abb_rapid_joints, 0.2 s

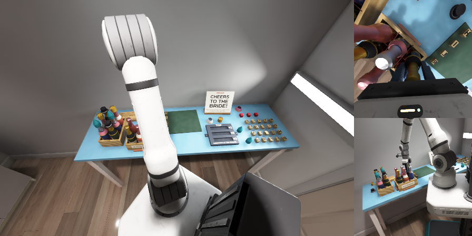R joints 37 22 128 0 30 -32, 382 -245 140, 0 0 -100, -9 -100 0, 44. Torso joints 496. Base. Head -57 49. Camera -33 84 765, 36 -55 -75, -84 -55 0
MoveAbsJ [37.3,21.9,127.7,-0.1,30.3,-31.9], vmax, fine, tool0;
g_MoveTo 43.8;
Set_torso [496.3];
Set_base [0.0,0.0,0.0];
Set_head [-56.9,48.6];

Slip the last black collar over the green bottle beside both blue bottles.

MoveAbsJ [37.3,22.9,127.9,-0.1,29.1,-31.8], vmax, fine, tool0;
g_MoveTo 43.5;
Set_base [0.3,0.0,0.0];
Set_head [-56.8,48.6];
